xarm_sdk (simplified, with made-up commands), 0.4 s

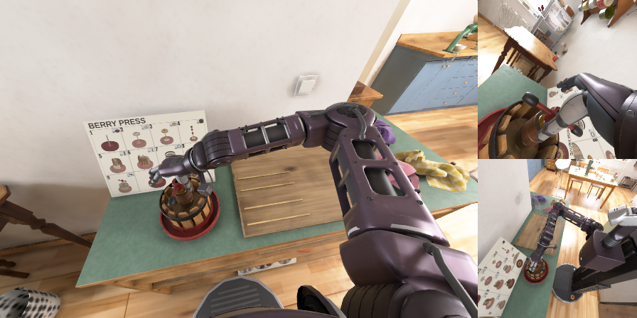R 406 118 1010, 8 29 -95, 26 92 30, 81, tips 13 -11 103, 20 89 104, 5 89 105, -8 33 55, -18 33 50. Base. Camera 129 -18 1385, 67 -13 -74, -19 -98 0
arm.set_servo_cartesian([405.9, 118.3, 1010.2, 162.4, -0.3, 164.0])
arm.set_gripper_position(850)
arm.move_thumb(12.6, -10.7, 103.2)
arm.move_index(20.3, 89.2, 104.3)
arm.move_middle(5.2, 89.4, 105.1)
arm.move_ring(-7.8, 33.1, 55.0)
arm.move_little(-17.8, 32.7, 50.0)
base.move(0.0, 0.0, 0.0)

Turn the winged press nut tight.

arm.set_servo_cartesian([420.0, 192.3, 1009.1, 162.4, -0.2, 164.0])
arm.move_thumb(12.7, -10.2, 103.8)
arm.move_index(20.3, 89.4, 104.5)
arm.move_middle(5.2, 90.0, 105.8)
arm.move_ring(-8.0, 33.4, 54.4)
arm.move_little(-17.7, 32.7, 50.0)
base.move(0.0, -0.1, 0.0)
